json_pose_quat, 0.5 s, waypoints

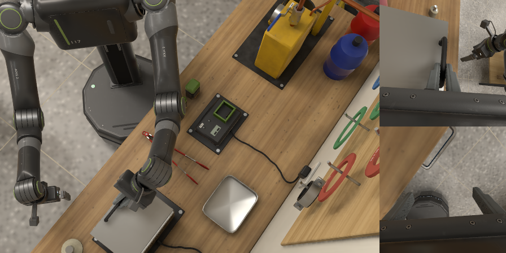R 641 -235 9, 0 0 -100, 0 -100 0, 110. L 715 35 216, 21 -63 -75, -66 -66 37, 10. Camera 897 224 1418, -31 4 -95, 14 99 0
{"right": {"position": [0.641, -0.235, 0.009], "rotation": [0.000, 1.000, 0.000, -0.001], "gripper": 0.110}, "left": {"position": [0.715, 0.035, 0.216], "rotation": [0.284, 0.884, -0.301, 0.217], "gripper": 0.010}}

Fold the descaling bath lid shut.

{"left": {"position": [0.709, 0.029, 0.190], "rotation": [0.305, 0.885, -0.295, 0.192], "gripper": 0.007}}
